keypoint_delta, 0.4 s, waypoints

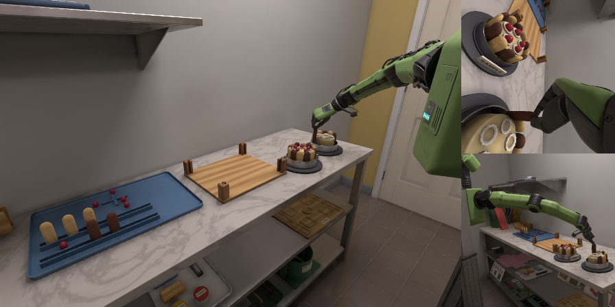R 440 365 1196, -7 81 58, -99 1 -13, 0, tips 16 37 124, 17 57 125, 6 45 63, -10 43 56. Base. Camera 1323, -1 39 92, 100 3 0

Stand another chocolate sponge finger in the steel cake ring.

R502533500497500499497499499t501509497i501492497m500500500r500499500
